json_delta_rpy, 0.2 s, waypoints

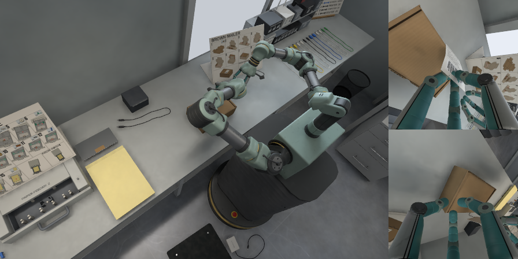R 489 -91 156, -9 50 -86, 6 86 50, 22, tips 0 -19 147, 16 9 147, -16 9 147. L 495 76 205, 52 -21 -83, 85 -1 53, 0, tips 0 13 145, 6 0 147, -5 1 148. Base. Camera 37 757 1190, 31 -38 -87, -61 -78 12

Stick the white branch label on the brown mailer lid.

{"right": {"position": {"x": 0.0, "y": -0.2, "z": 0.0}, "rotation": {"roll": -0.4, "pitch": 0.1, "yaw": 0.1}, "thumb": {"thumb_x": 0.0, "thumb_y": 0.5, "thumb_z": -0.7}, "index": {"index_x": 0.7, "index_y": 0.2, "index_z": 0.4}, "middle": {"middle_x": -0.4, "middle_y": 0.1, "middle_z": 0.1}}, "left": {"position": {"x": -3.9, "y": -0.1, "z": -8.2}, "rotation": {"roll": -0.2, "pitch": -0.3, "yaw": -0.1}, "grip": 0.05, "thumb": {"thumb_x": 0.0, "thumb_y": -6.3, "thumb_z": -3.3}, "index": {"index_x": -17.2, "index_y": 6.2, "index_z": -11.1}, "middle": {"middle_x": 18.0, "middle_y": 6.1, "middle_z": -11.1}}, "base": {"forward": -0.1, "left": 0.1, "turn_left": 0.0}}
